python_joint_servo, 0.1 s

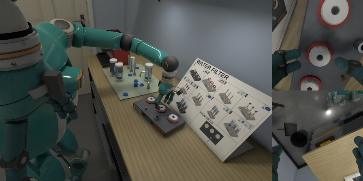R joints 101 109 -51 132 129 -104 -35, 260 -320 350, 0 0 -100, 0 100 0, 126, tips 0 -75 146, 12 74 147, -12 74 147. L joints 80 45 -64 82 -101 88 -79, 538 154 62, 0 0 -100, -65 -76 0, 56, tips 0 37 134, 12 -36 136, -12 -36 136. Torso joints 467. Base. Camera 398 -478 571, -1 83 -56, 100 4 5
right.servo_j([1.768, 1.900, -0.888, 2.300, 2.250, -1.819, -0.615])
right.gripper.move(0.126)
right.move_thumb(0.000, -0.075, 0.146)
right.move_index(0.012, 0.074, 0.147)
right.move_middle(-0.012, 0.074, 0.147)
left.servo_j([1.395, 0.786, -1.125, 1.425, -1.763, 1.532, -1.374])
left.gripper.move(0.056)
left.move_thumb(0.000, 0.037, 0.134)
left.move_index(0.012, -0.036, 0.136)
left.move_middle(-0.012, -0.036, 0.136)
torso.move(0.467)
base.move(0.000, 0.000, 0.000)

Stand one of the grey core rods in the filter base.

right.servo_j([1.767, 1.900, -0.889, 2.301, 2.250, -1.819, -0.614])
left.servo_j([1.431, 0.857, -1.090, 1.496, -1.709, 1.594, -1.354])
left.gripper.move(0.033)
left.move_thumb(0.000, 0.026, 0.130)
left.move_index(0.012, -0.024, 0.131)
left.move_middle(-0.012, -0.024, 0.131)
